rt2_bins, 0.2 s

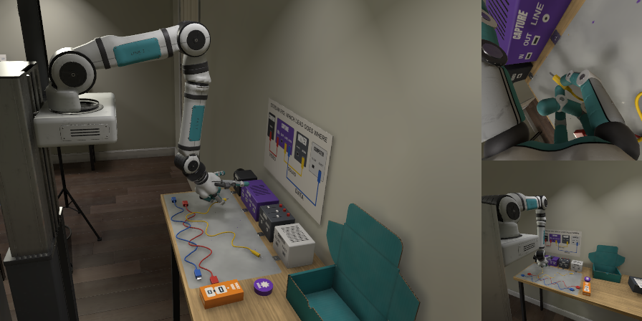R 529 103 52, 57 26 -78, -82 28 -50, 87, tips 0 -123 124, 10 -5 143, -12 -17 93, -8 5 144, -112 -36 129. Base. Camera 178 -1149 745, 30 88 -37, 95 -30 5

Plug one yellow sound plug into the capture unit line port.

0 139 115 126 129 129 100 121 128 128 128 128 128 128 128 128 128 128 128 128 128 128 128 128 128 128
